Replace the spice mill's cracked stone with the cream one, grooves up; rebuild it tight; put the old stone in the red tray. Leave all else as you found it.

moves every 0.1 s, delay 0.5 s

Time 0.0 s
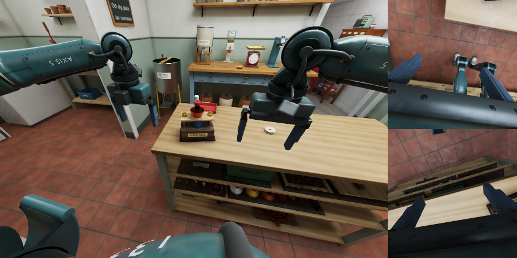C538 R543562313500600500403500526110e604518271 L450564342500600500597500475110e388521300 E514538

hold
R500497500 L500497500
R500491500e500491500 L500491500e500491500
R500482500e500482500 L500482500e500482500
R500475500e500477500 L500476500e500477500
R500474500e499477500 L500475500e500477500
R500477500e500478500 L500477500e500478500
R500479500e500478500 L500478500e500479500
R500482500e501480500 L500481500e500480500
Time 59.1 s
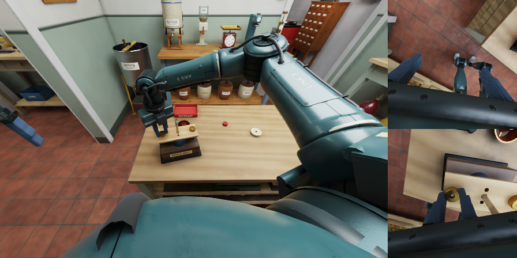C546 R464600340500600500576500566025e536526332 L390561293500600500592500539110e366519222 E477546

R499500500501443500500
R499500500500444500500
R499500500500444501500
R499500500500444501500
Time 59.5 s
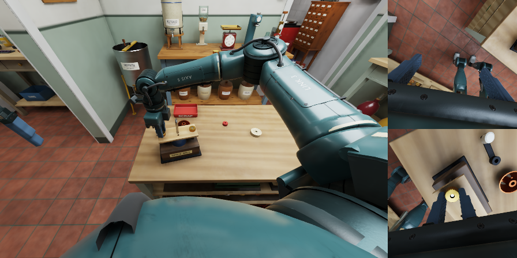C546 R464599340500600500502500600025e537528332 L390561293500600500592500539110e366518222 E477546

R499500500500443500500
R499500500500443500500e500500500
R500500500500443500500
R500500500500444500500
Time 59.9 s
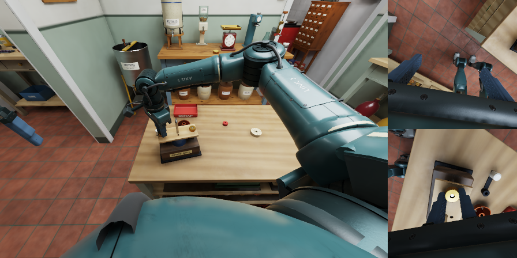C546 R464599340500600500428500569025e537530332 L390561293500600500592500539110e366518222 E477546

R500500499500444500500
R500500499500444500500
R500500499500443500500
R500500500500448500500
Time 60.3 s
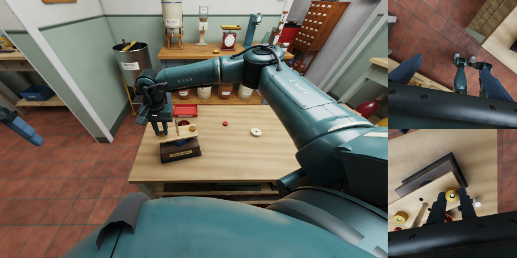C546 R464599340500600500400500493025e538532333 L391561293500600500592500539110e366519222 E477546

R500500500500467500500
R500500500500487500500
hold
hold
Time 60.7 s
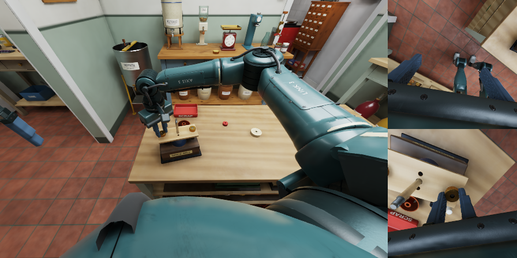C546 R464599340500600500438500421025e538533333 L391561293500600500592500539110e366519222 E477546

R500500500500524500512e499496500
R500500500500547500500
R500500500500556500500
R500501500500555500500
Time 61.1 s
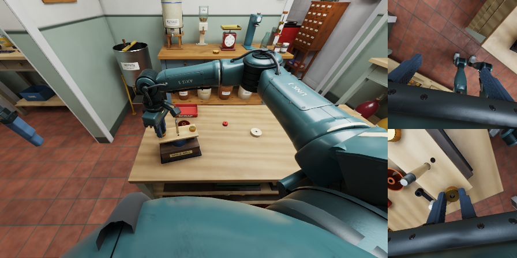C546 R464599340500600500474500403025e538534333 L391561293500600500592500539110e366518222 E477546

R500500500500556500500e500494499
R500500500500556500500
R500499500500556500500
R500500500500556500500
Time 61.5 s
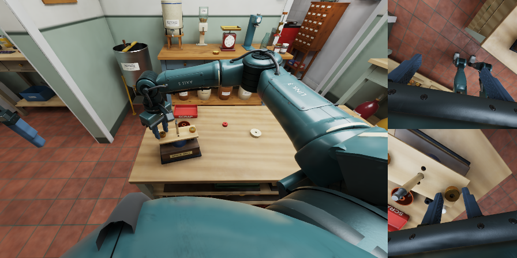C546 R464601340500600500435500424037e538534333 L391563293500600500592500539110e366519222 E477546

R500501500499556500500
R500500500499557501500
R500500500500556500500
R501500500500556500500e499493499
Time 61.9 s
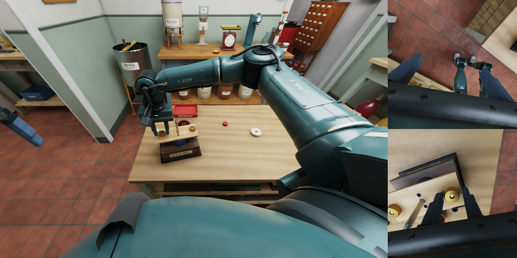C546 R464599340500600500400500496037e538532333 L390561293500600500592500539110e366519222 E477546

R500500500500556500500
R500500500500557500500
R500500500500556500500
R500500500500557500500
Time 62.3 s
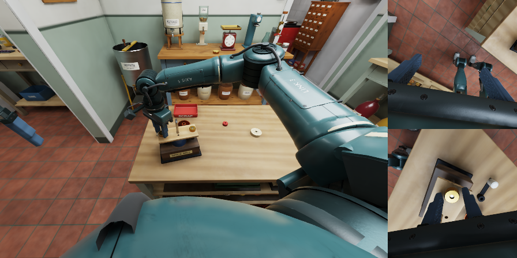C546 R464600340500600500423500564037e537531333 L391561293500600500592500539110e366519222 E477546

R500500500500556500500
R500500500500556500500
R500500500500557500500e498493499
R500500500500556500500
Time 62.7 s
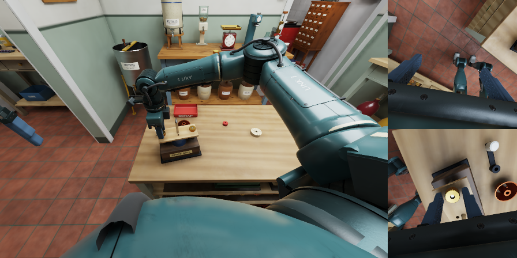C546 R464599340500600500506500600037e537528332 L391561293500600500592500539110e366518222 E477546

R500500500500556500500
R500501500499556500500
R500500500499556500500e498493498
R500500500500557500500
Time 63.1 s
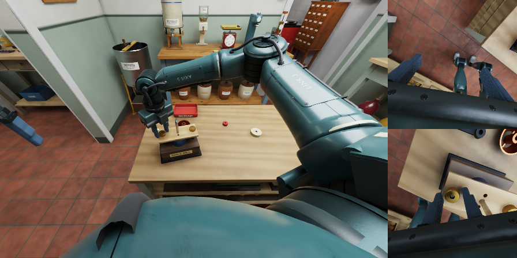C546 R464599340500600500578500563037e537527332 L391561293500600500592500539110e366518222 E477546

R500500500500556500500
R500500500500555500500
R500500500500557500500
R500500499500548500464
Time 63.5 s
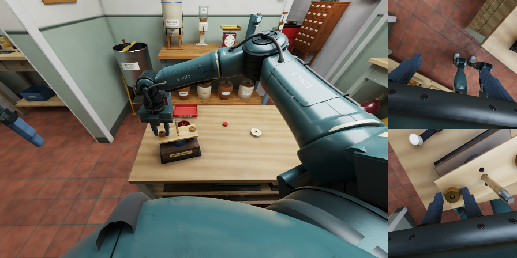C546 R464600340500600500599500485037e536525332 L391562293500600500592500539110e366519222 E477546

R500500500500510500500
R500500500500468500500e500503501
R500500500500448500500
R500500500500443500500
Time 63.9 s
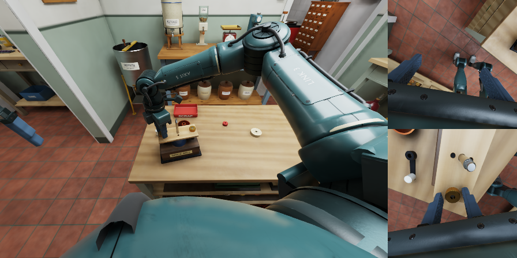C546 R464600340500600500563500423037e535522331 L390561293500600500592500539110e366519222 E477546

R500500500500444500500
R500500500500444500500
R500500501501443500500
R500500501501443500500e501504501
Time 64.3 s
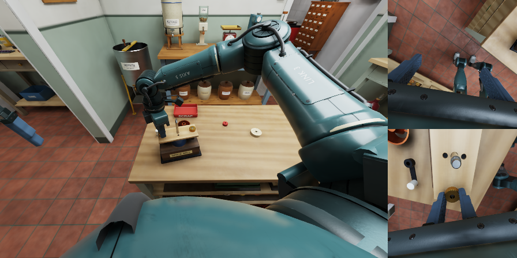C546 R464600340500600500558500418025e535521330 L391561293500600500592500539110e366519222 E477546

R500500501500443500500
R500500501500444500500
R499500500501445500500
R499500500501444501500
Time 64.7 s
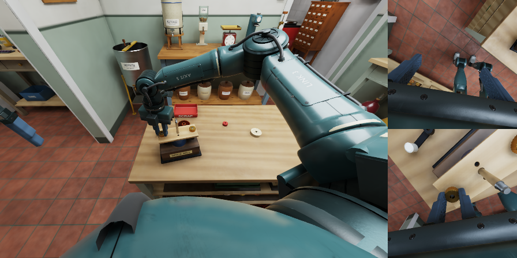C546 R464600340500600500599500488024e536524331 L391561293500600500592500539110e366519222 E477546

R499500500500443501500
R499500500500444500500e500502500
R499500500500444500500
R499500500500444501500
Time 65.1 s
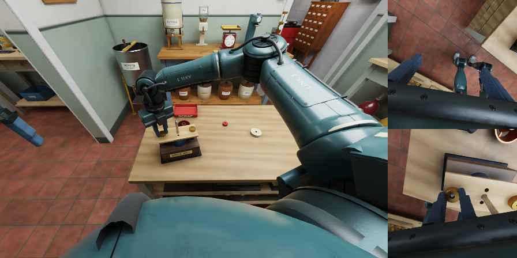C546 R464600340500600500576500565024e536527332 L390561293500600500592500539110e366519222 E477546

R499500500500444501500
R499500500500444500500
R499500500500444500500
R499500500500443501500e501500500
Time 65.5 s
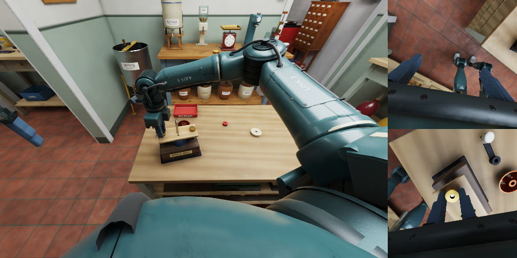C546 R464599340500600500502500600024e537528332 L390561293500600500592500539110e366518222 E477546

R499500500500444501500
R499500499500444500500
R499500499500443500500
R500500499500443501500
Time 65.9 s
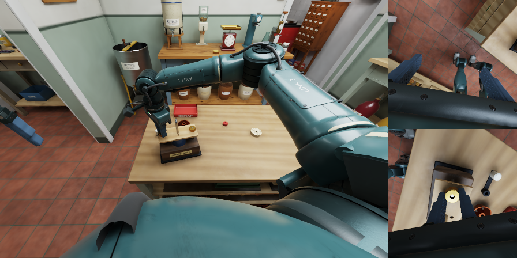C546 R464599340501600500428500569024e537531333 L390561293500600500592500539110e366518222 E477546

R500500499500444501500
R500500499500443500500
R500500500500444500500
R500500500500448500500e500499500
